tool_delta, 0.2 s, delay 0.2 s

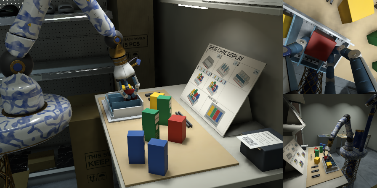R -64 433 1150, 21 97 7, 24 2 -97, 37, tips 0 -56 147, 9 7 146, -9 7 146. Base. Camera 1388, -1 35 94, 100 4 0

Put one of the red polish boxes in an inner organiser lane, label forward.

R500500501500500500505t500496500i501501500m499501500 B500500500
